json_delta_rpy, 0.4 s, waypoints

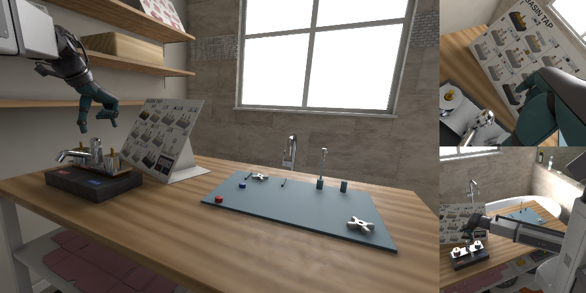R 545 499 181, 0 0 -100, 98 20 0, 59, tips 15 -6 122, 15 100 119, 6 36 87, -9 32 78, -18 33 70. Base. Camera 201 -141 273, 83 52 -22, 54 -84 3

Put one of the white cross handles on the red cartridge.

{"arm": {"position": {"x": 49.5, "y": -63.5, "z": 56.3}, "rotation": {"roll": 0.0, "pitch": 0.0, "yaw": 0.6}, "grip": 0.38, "thumb": {"thumb_x": 0.1, "thumb_y": 16.8, "thumb_z": -10.1}, "index": {"index_x": 0.2, "index_y": -16.2, "index_z": -7.3}, "middle": {"middle_x": 0.0, "middle_y": -0.1, "middle_z": -0.2}, "ring": {"ring_x": -0.5, "ring_y": -0.1, "ring_z": -0.3}, "little": {"little_x": 0.5, "little_y": 0.1, "little_z": 0.8}}}
